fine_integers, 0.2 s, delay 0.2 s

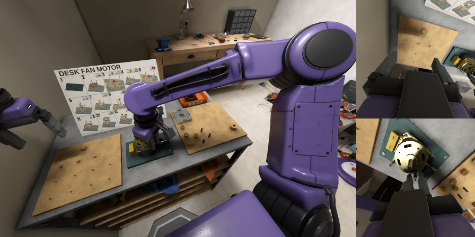R 387 -42 88, 0 0 -100, 65 -76 0, 18. L 478 269 177, 0 0 -100, 0 -100 0, 94. Base. Head -23 46. Camera 125 -31 477, 64 -27 -72, -39 -92 0
38709,-4150,8819,-29458,-10904,-40,1774,47834,26920,17736,31413,0,-7,9400,0,0,0,-4010,8014

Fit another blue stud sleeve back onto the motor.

38281,-6877,14581,-29461,-10921,-15,1774,47821,26924,17756,31411,-2,-6,9400,-17,18,-1,-4001,8015
